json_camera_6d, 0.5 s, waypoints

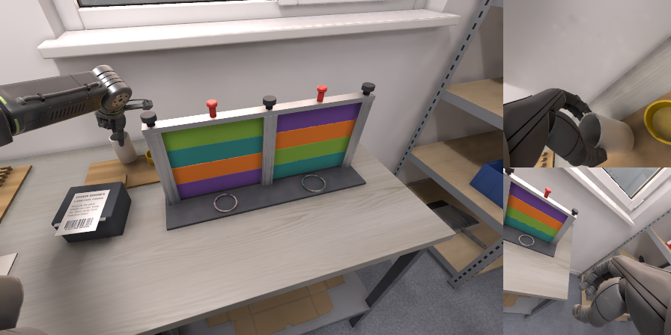R 374 0 263, 0 75 66, 19 -65 74, 21, tips 13 22 104, 20 56 105, 6 57 106, -8 34 55, -18 33 50. L -374 -87 691, -17 80 57, 51 57 -64, 46, tips 12 -8 104, 20 -67 105, 5 -67 105, -8 -34 51, -17 -33 46. Base. Head 20 41. Camera 499, 0 -75 -66
{"right": {"position": [0.374, 0.000, 0.263], "rotation": [-0.982, -0.126, 0.142, 0.190, -0.650, 0.736], "gripper": 0.021, "thumb": [0.013, 0.022, 0.104], "index": [0.020, 0.056, 0.105], "middle": [0.006, 0.057, 0.106], "ring": [-0.008, 0.034, 0.055], "little": [-0.018, 0.033, 0.050]}, "left": {"position": [-0.374, -0.087, 0.691], "rotation": [0.843, -0.180, 0.507, 0.510, 0.569, -0.645], "gripper": 0.046, "thumb": [0.012, -0.008, 0.104], "index": [0.020, -0.067, 0.105], "middle": [0.005, -0.067, 0.105], "ring": [-0.008, -0.034, 0.051], "little": [-0.017, -0.033, 0.046]}, "base": [0.000, 0.000, 0.000], "head": [0.343, 0.722]}

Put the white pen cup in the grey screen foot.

{"right": {"position": [0.374, 0.000, 0.263], "rotation": [-0.982, -0.127, 0.141, 0.190, -0.651, 0.735], "gripper": 0.022, "thumb": [0.013, 0.022, 0.104], "index": [0.020, 0.056, 0.105], "middle": [0.006, 0.057, 0.106], "ring": [-0.008, 0.034, 0.055], "little": [-0.018, 0.033, 0.050]}, "left": {"position": [-0.374, -0.167, 0.593], "rotation": [0.965, 0.025, 0.260, 0.172, 0.687, -0.706], "gripper": 0.032, "thumb": [0.013, -0.016, 0.105], "index": [0.020, -0.063, 0.104], "middle": [0.005, -0.065, 0.105], "ring": [-0.009, -0.035, 0.049], "little": [-0.018, -0.034, 0.044]}, "base": [0.000, 0.000, 0.000], "head": [0.342, 0.722]}
